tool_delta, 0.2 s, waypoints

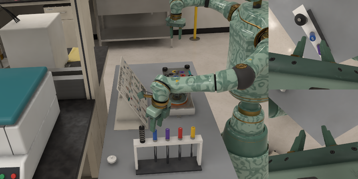R 229 641 1767, 0 100 0, -88 0 48, 44. L 47 745 976, -13 99 10, 65 0 76, 38. Base. Camera 982, -3 50 87, 100 6 0

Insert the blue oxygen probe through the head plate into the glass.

R500500500 L504498514500500500500 B500500500
